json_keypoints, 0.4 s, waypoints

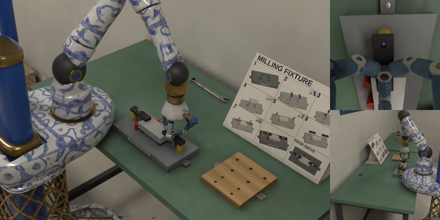R 262 -304 84, 1 0 -100, -86 52 0, 13, tips 0 -15 131, 12 7 132, -13 7 132. Base. Camera -701 -1255 1196, 56 58 -60, 74 -67 4
{"arm": {"points": [261.4, -303.6, 204.0, 276.2, -312.0, 84.0, 248.0, -295.0, 83.9], "thumb": [0.0, -15.0, 131.3], "index": [11.9, 6.8, 132.0], "middle": [-12.9, 7.1, 131.5]}, "base": [0.0, 0.0, 0.000]}

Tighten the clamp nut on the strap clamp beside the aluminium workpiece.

{"arm": {"points": [261.5, -303.7, 203.9, 279.0, -309.5, 84.0, 245.3, -297.4, 83.9], "thumb": [0.0, -16.0, 131.4], "index": [13.1, 6.9, 132.1], "middle": [-13.6, 7.6, 131.1]}}
